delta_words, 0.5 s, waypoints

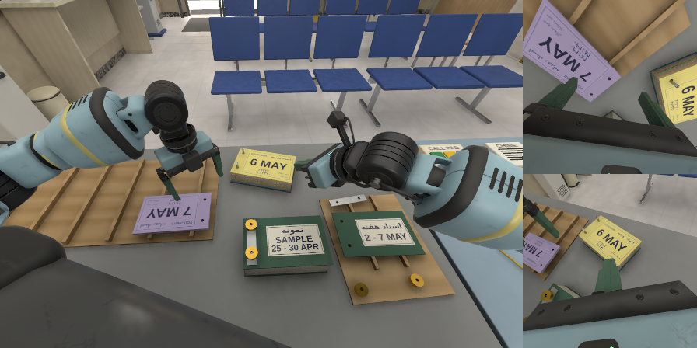R 94 371 360, -48 65 59, 76 -2 64, 0. L -157 413 341, 7 100 -4, 79 -2 62, 110. Base. Head 18 48. Camera 506, 0 74 67, 100 0 0

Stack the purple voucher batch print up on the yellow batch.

R right 0 tipaway 0 L left 39 down 13 near 32 ccw 40 B500500500 E497499
